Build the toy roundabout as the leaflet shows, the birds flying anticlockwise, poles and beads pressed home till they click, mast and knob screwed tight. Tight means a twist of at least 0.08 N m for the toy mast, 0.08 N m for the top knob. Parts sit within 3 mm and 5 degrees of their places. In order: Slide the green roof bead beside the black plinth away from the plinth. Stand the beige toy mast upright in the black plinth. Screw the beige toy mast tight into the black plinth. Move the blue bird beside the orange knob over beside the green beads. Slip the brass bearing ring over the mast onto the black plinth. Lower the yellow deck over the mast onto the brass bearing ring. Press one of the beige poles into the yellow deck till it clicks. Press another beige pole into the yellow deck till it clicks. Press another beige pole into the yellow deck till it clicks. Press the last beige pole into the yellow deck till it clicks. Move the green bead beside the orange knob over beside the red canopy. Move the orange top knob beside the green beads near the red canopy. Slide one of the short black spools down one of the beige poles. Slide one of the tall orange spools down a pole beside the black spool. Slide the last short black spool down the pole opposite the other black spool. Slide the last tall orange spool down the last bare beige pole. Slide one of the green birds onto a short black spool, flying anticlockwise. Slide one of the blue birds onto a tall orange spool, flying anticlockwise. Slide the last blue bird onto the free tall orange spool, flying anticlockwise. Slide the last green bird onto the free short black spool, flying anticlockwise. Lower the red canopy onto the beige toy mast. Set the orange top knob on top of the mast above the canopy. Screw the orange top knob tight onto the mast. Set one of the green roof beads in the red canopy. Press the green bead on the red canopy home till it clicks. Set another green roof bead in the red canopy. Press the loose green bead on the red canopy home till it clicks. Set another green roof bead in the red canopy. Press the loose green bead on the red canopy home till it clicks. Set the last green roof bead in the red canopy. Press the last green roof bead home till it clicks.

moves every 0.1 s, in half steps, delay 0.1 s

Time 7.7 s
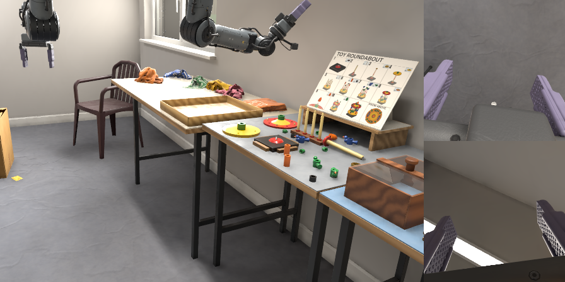C519 R594483625565425488520502598094e491511578 L326558643500600500600500506094e368512564

R519456417529566525500
R516460428533554528500
R517462439538544525500
R521462446544534522500
R525462453548526517500
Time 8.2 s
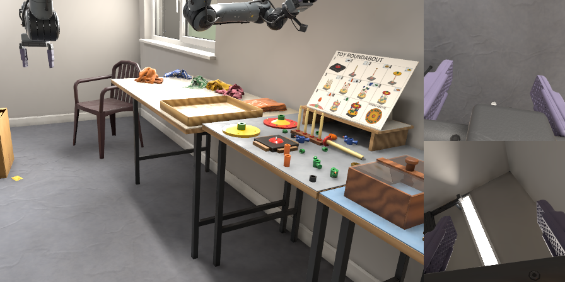C519 R600469601556454431574490567094e494493611 L326558643500600500600500506094e368512564

R524464456550522512500
R524468456550518509500e533414575
R523476454550516509500e531410567
R518486454549514508500e530408556
R514492458549512508500e533408548
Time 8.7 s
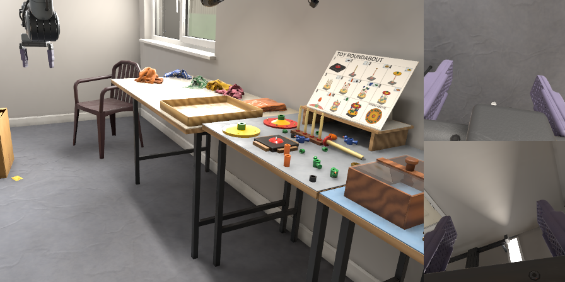C519 R607461589543497410586473542094e503470630 L326558643500600500600500506094e368512564

R511500460548512509500e533406541
R508508464548512509500e533408532
R504514469545512508500e532408526
R499520473545512508500e530410518
R495524478545510508500e530410513
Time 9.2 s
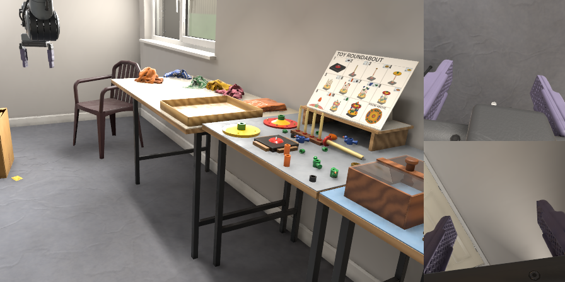C519 R609463579531541414592466518094e512445638 L326558643500600500600500506094e368512564

R494526485542510507500e528414505
R493528490540510508500e530416502
R490530494540508508500e528422497
R487530498538508507500e525424491
R488532504536508508500e527426488
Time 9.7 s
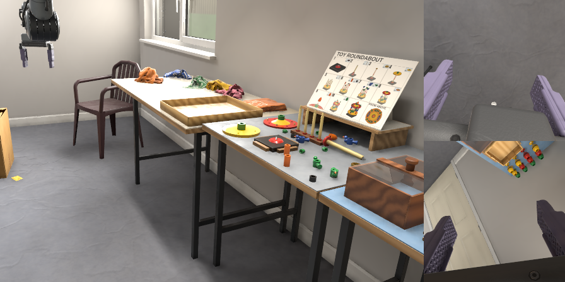C519 R607470575520573435595471496094e520422638 L326558643500600500600500506094e368512564

R487530509535508506500e526432484
R485528510535508506500e525436482
R484526513532506505500e523440479
R486526516529506507500e523446479
R485524519528506505500e522450477
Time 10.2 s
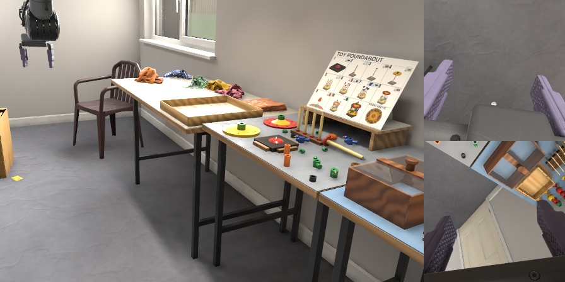C519 R603478578512590458596479483094e525408634 L326558643500600500600500506094e368512564

R485520519526506506500e520456478
R484518520523506506500e517460477
R485516519522504504500e516462478
R486514521521504505500e514466479
R488512520518504504500e514470479
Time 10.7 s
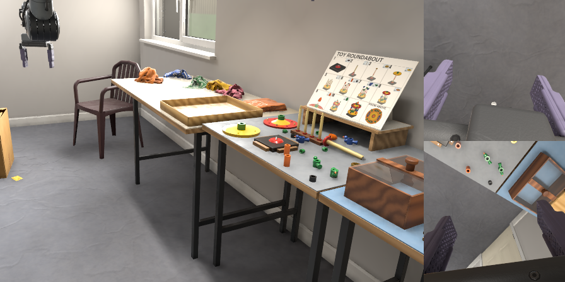C519 R599483583505598480596490474094e530396628 L326558643500600500600500506094e368512564

R489510517517504502500e514474479
R490508515515504503500e511478483
R491506514511502503500e510484485
R493504513510502502500e508486489
R494504510508502502500e506488490
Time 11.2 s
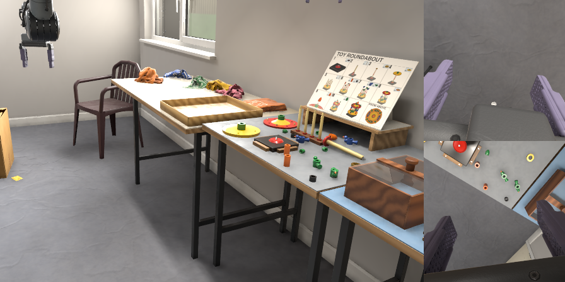C519 R596486588501600496595498470094e534389623 L326558643500600500600500506094e368512564

R495504507505502502500
R497502504504500500500
R499500503503500501500
R500500500
hold
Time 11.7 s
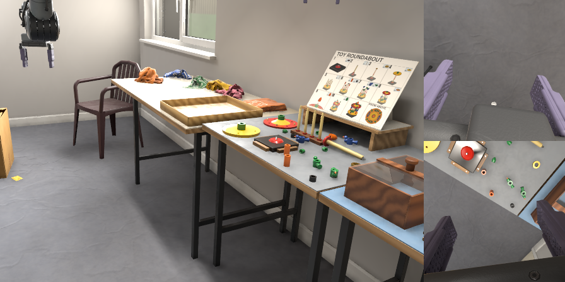C519 R595487590500600500595500469094e534388622 L326558643500600500600500506094e368512564

hold
R500502500 L500502500
R500506500 L500506500
R500514500e498512501 L500514500e500514500
R500522500e497522499 L500522500e500526500
R500528500e497530499 L502528499e500532500
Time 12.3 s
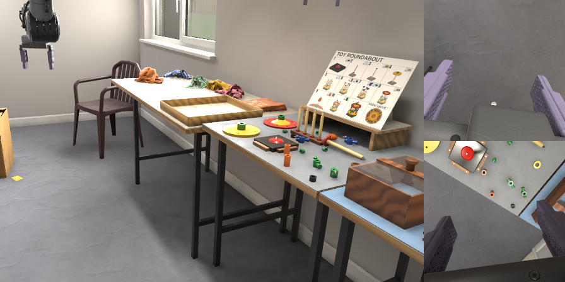C519 R595490590500600500595500469094e535391622 L326561643500600500600500506094e368515564

R500534500e498536501 L500534500e500536500
R500542500e500542500 L500542500e500540500
R499550498e501546502 L500550500e502542499
R500552500e503546501 L500552500e502542499
R500548500e501544502 L500548500e500542500
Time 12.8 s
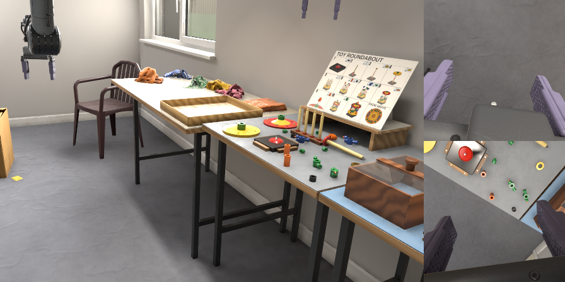C519 R595502589500600500595500469094e535402622 L326573643500600500600500506094e368526564

R500540500e498542501 L500540500e500542500
R500538500e498540501 L500538500e500542500
R501540502e500540500 L500540500e500542500
R500542500e500540500 L500542500e500540500
R500540500e500540500 L500540500e500540500
